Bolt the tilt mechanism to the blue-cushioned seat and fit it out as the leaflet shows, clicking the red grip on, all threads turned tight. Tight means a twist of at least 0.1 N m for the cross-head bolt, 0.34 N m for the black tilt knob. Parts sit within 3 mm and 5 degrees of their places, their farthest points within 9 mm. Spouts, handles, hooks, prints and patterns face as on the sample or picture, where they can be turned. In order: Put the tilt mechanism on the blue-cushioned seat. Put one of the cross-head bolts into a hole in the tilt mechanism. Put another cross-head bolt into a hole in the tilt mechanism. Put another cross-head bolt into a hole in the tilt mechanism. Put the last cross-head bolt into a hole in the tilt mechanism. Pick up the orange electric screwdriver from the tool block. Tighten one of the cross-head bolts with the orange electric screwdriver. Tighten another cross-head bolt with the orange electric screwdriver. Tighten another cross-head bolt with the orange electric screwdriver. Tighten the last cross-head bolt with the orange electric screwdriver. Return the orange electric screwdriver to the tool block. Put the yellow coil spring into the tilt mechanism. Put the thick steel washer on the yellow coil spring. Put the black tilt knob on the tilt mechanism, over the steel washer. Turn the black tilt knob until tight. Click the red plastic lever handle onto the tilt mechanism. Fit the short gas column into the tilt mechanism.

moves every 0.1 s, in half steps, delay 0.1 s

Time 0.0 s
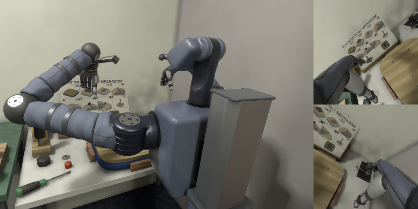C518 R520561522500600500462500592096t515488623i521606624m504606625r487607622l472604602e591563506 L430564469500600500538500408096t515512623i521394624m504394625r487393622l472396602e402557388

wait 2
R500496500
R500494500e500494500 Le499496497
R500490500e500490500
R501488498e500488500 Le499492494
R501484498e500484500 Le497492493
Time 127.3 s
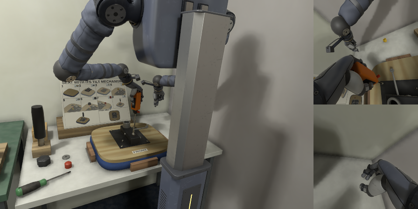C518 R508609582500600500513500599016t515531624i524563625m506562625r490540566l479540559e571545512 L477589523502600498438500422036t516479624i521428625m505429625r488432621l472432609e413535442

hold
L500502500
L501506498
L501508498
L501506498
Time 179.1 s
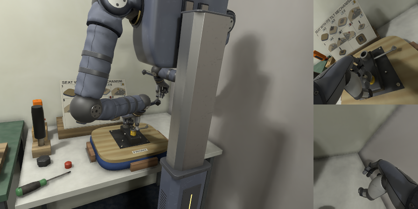C518 R513592571500600500546500589040t515519624i524575625m506575625r490540566l478539559e571548506 L478614482502600507561504421019t515479607i518436609m506455565r490458557l478459552e450553390

Lt500501500i500499500
Lt499503500i500498500
Lt498504500i500496499
Lt499508503i499488499m500501503r500500502l500500502
Lt500504501i498489499m500501505r500501504l500501504
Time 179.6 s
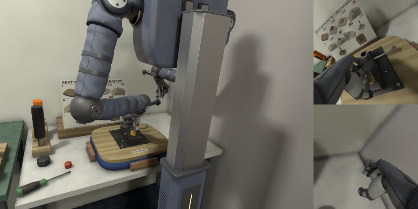C518 R513592571500600500546500589040t515519624i524575625m506575625r490540566l478539559e571548506 L478614482502600507561504421022t515482607i518434609m506455565r490458557l478459552e450553390

Lt502500499i499493499m500501507
L500498500t502497498m500500506l500500503
L500484500m500500504r500500502l500500502
L500470500r500500502
L500464500m500500501r500500502e494500501
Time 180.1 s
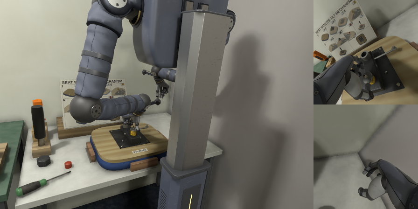C518 R513592571500600500546500589040t515519624i524575625m506575625r490540566l478539559e571548506 L478612482502600507561504421028t516483607i516424608m506456573r490459562l478460557e450553390

L500468500r500500502l501500501e493500502
L500480500r500500502
hold
Ll500501501
Lr500501501
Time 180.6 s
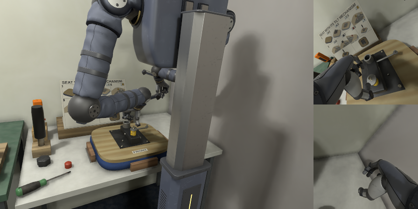C518 R513592571500600500546500589040t515519624i524575625m506575625r490540566l478539559e571548506 L478606482502600507561504421028t516483607i516424608m506456574r490459565l478460559e449553390

hold
Lt501501504i500497506m500500505
Lt502508512i501488514m499495523l501500500
Lt501519516i502477516m498472544
Lt497526512i504476510m499448544
Lt498521504i505487503m500445527
Lt499510500i505496500m503462508
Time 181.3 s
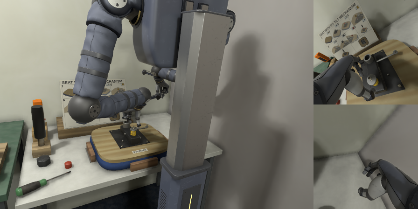C518 R513592571500600500546500589040t515519624i524575625m506575625r490540566l478539559e571548506 L478606482502600507561504421069t517501623i518400625m504433618r490460566l479461559e449553389

Lt500504499i504499500m502483500
hold
hold
Lm500499500
hold
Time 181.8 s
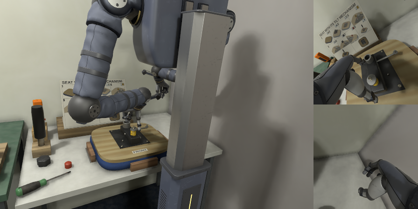C518 R513592571500600500546500589040t515519624i524575625m506575625r490540566l478539559e571548506 L478606482502600507561504421096t515512623i524395624m507394625r490460566l479461559e449553390

hold
L490500497500496500500t500488502i500507501m500507500
L476504491500492500500t500483502i500512501m500512500
L456508481500488500500t500484501i500513500m500512500
L435510475497484500500t500490500i500511500m500512500
L419512467497478500500t499497500i500504500m500505500e465480471
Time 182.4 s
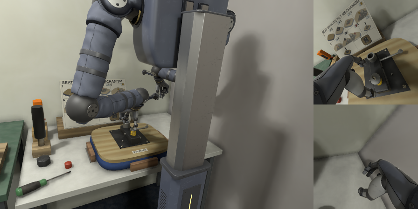C518 R513592571500600500546500589040t515519624i524575625m506575625r490540566l478539559e571548506 L473607480502600507565504424077t516497625i524406626m506404625r490460566l479461559e447552387

L407516462497474500500t499498500i500504500m500505500e460476470
L403516461497474500500t500497500i500501500m500501500e461474468
L404516459499474502500t500492500i500502500m500502500r500500498l500500499e466474469
L404514459499474502500t501500500r500500501l500500501e466474472
L404516459497474500500t500496500i500504500m500504500r500500499l500500499e468474476
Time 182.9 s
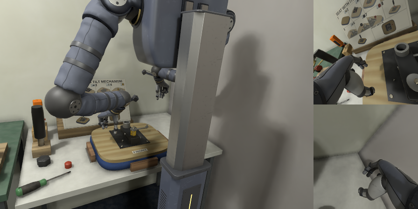C518 R513592571500600500546500589040t515519624i524575625m506575625r490540566l478539559e571548506 L448611469500600505581503441064t515491625i524413625m506411625r490460565l479461559e437545379

L403516461497474500500t500504500i500501500m500502500r500500501l500500501e470474480
L403516461497474500500e472474484
L403516461497474500500e472476487
L403514461497474500500e473478488
L403514461497474500500e475480492
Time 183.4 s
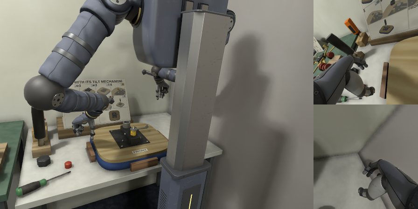C518 R513592571500600500546500589040t515519624i524575625m506575625r490540566l478539559e571548506 L420615458500600503593501463063t515492625i524414626m506414625r490460566l478461560e428538373

L403516461497474500500e477482497
L403516461497474500500e477484499
L404514462497474500500e477486502
L414514466498476499500e482490503
L426514470500480500500e486494507
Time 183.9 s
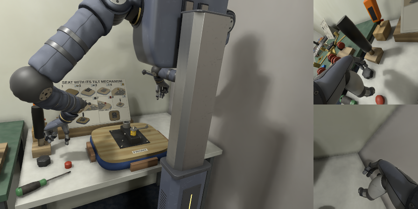C518 R513592571500600500546500589040t515519624i524575625m506575625r490540566l478539559e571548506 L393619447500600500599500487064t515493625i524414626m506414625r490460566l478461560e422533372

L448520478499486502500
L467526486499490502500
L485524493
L496518499
hold
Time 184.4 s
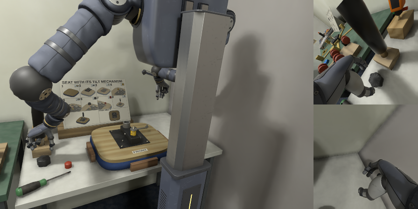C518 R513592571500600500546500589040t515519624i524575625m506575625r490540566l478539559e571548506 L380625442500600500600500500064t515493625i524414626m506414625r490460566l478461560e420534375

L502502501
hold
hold
L501510498
L501522498
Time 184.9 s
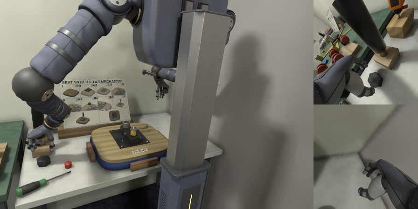C518 R513592571500600500546500589040t515519624i524575625m506575625r490540566l478539559e571548506 L380626442500600500600500500064t515493625i524414626m506414625r490460566l478461560e421535375

L503538500
L500546500500502500500
L500542500
L500532500
L502524501
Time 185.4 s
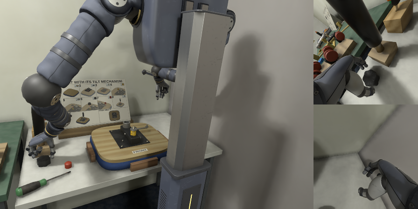C518 R513592571500600500546500589040t515519624i524575625m506575625r490540566l478539559e571548506 L380636442500600500600500499064t515493625i524414626m506414625r490460566l478461560e424539379

L500518500
L501510498
hold
hold
Lt500496500i500504500m500505500
hold
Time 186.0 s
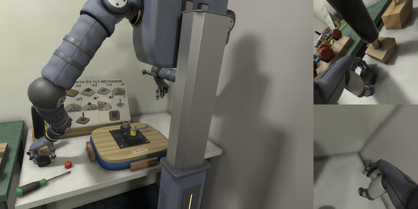C518 R513592571500600500546500589040t515519624i524575625m506575625r490540566l478539559e571548506 L381640442500600500600500499064t515493625i524414626m506414625r490460566l478461560e426541382

Li500505500m500505500
Lt500497500i500505500m500505500
Lt500497500i500505500m500505500
Lt500496500i500505500m500505500
Lt500496500i500505500m500505500
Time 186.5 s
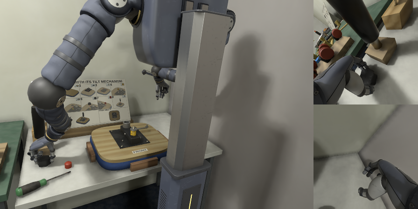C518 R513592571500600500546500589040t515519624i524575625m506575625r490540566l478539559e571548506 L381640442500600500600500499052t515488625i524421626m506421625r490460566l478461560e426541382

Lt500501500i500505500m500500499
Lt500491499m500504499r500500499l501500499
Lt501480497i499507499m500508498r500500497l501500497
Lt502471494i499511497m500512497
Lt502473495r500500497l501500497
Lt502473494i498515497m499515496r500500497l501500497
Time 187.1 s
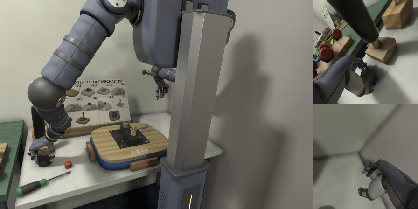C518 R513592571500600500546500589040t515519624i524575625m506575625r490540566l478539559e571548506 L381640442500600500600500499047t515485624i524424626m506423625r490460564l479461557e426541382

hold
Lt502473494r500500497l500500498
Li499514497r500499497l500500498
hold
L500494500r500499498l500499498
